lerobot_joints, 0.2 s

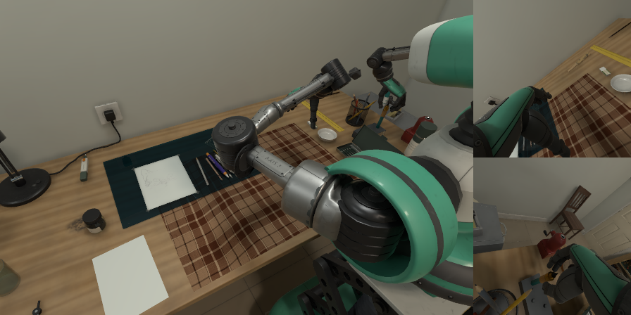R joints -54 133 30 71 104 -94 150, 483 -498 137, 1 -1 -100, -76 -65 0, 28, tips 15 25 124, 23 68 125, 6 69 125, -10 41 63, -21 39 58. L joints 90 19 -77 106 48 -97 79, 495 -43 227, 0 0 -100, -100 0 0, 96, tips 15 12 123, 21 -106 124, 4 -106 125, -13 -107 122, -28 -104 102. Torso joints 225. Base. Camera -58 508 738, 64 -35 -68, -47 -88 1
{"right_j1.pos": -53.9, "right_j2.pos": 133.4, "right_j3.pos": 30.2, "right_j4.pos": 70.8, "right_j5.pos": 103.6, "right_j6.pos": -94.0, "right_j7.pos": 149.8, "right_grip.pos": 29, "right_thumb_x.pos": 15.1, "right_thumb_y.pos": 25.2, "right_thumb_z.pos": 124.0, "right_index_x.pos": 23.3, "right_index_y.pos": 68.1, "right_index_z.pos": 125.1, "right_middle_x.pos": 6.1, "right_middle_y.pos": 68.8, "right_middle_z.pos": 125.4, "right_ring_x.pos": -10.3, "right_ring_y.pos": 40.7, "right_ring_z.pos": 62.6, "right_little_x.pos": -21.3, "right_little_y.pos": 39.4, "right_little_z.pos": 58.2, "left_j1.pos": 90.0, "left_j2.pos": 19.2, "left_j3.pos": -76.9, "left_j4.pos": 105.9, "left_j5.pos": 48.0, "left_j6.pos": -96.8, "left_j7.pos": 79.1, "left_grip.pos": 100, "left_thumb_x.pos": 15.1, "left_thumb_y.pos": 12.0, "left_thumb_z.pos": 123.1, "left_index_x.pos": 21.1, "left_index_y.pos": -105.7, "left_index_z.pos": 124.2, "left_middle_x.pos": 4.0, "left_middle_y.pos": -106.2, "left_middle_z.pos": 125.3, "left_ring_x.pos": -12.5, "left_ring_y.pos": -106.9, "left_ring_z.pos": 121.6, "left_little_x.pos": -28.1, "left_little_y.pos": -104.4, "left_little_z.pos": 102.2, "t1.pos": 225.2, "forward.pos": 0.0, "left.pos": 0.0, "turn_left.pos": 0.0}

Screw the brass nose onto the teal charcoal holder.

{"right_j1.pos": -44.0, "right_j2.pos": 127.5, "right_j3.pos": 25.0, "right_j4.pos": 87.8, "right_j5.pos": 87.3, "right_j6.pos": -84.3, "right_j7.pos": 135.5, "right_grip.pos": 30, "right_thumb_x.pos": 15.2, "right_thumb_y.pos": 24.9, "right_thumb_z.pos": 124.0, "right_index_x.pos": 23.3, "right_index_y.pos": 68.3, "right_index_z.pos": 125.1, "right_middle_x.pos": 6.1, "right_middle_y.pos": 68.9, "right_middle_z.pos": 125.4, "right_ring_x.pos": -10.3, "right_ring_y.pos": 40.6, "right_ring_z.pos": 64.6, "right_little_x.pos": -21.5, "right_little_y.pos": 39.6, "right_little_z.pos": 59.1, "left_j1.pos": 90.0, "left_j2.pos": 19.1, "left_j3.pos": -77.0, "left_j4.pos": 105.9, "left_j5.pos": 47.9, "left_j6.pos": -96.9, "left_j7.pos": 79.1, "left_grip.pos": 100, "left_thumb_x.pos": 15.1, "left_thumb_y.pos": 12.0, "left_thumb_z.pos": 123.1, "left_index_x.pos": 21.1, "left_index_y.pos": -105.7, "left_index_z.pos": 124.2, "left_middle_x.pos": 4.0, "left_middle_y.pos": -106.2, "left_middle_z.pos": 125.3, "left_ring_x.pos": -12.5, "left_ring_y.pos": -106.9, "left_ring_z.pos": 121.6, "left_little_x.pos": -28.1, "left_little_y.pos": -104.4, "left_little_z.pos": 102.2, "t1.pos": 225.2, "forward.pos": 0.0, "left.pos": -0.1, "turn_left.pos": 0.0}
